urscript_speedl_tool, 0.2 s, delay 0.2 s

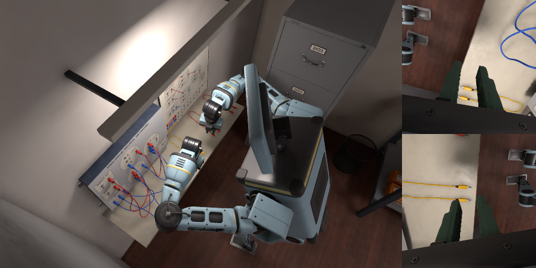R 61 1139 746, 1 100 5, 96 1 -29, 22. L -38 1149 534, -3 100 -5, -90 0 44, 22. Base. Camera 1346, 1 84 54, 100 -1 0

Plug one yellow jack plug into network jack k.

speedl(in_tool([0.029, -0.012, 0.061, -0.13, 0.17, 1.46]), a=5) # right
rq_move(196) # right
speedl(in_tool([-0.075, -0.009, 0.057, 0.12, 0.21, -1.12]), a=5) # left
rq_move(203) # left
set_base([0.000, 0.000, 0.00])
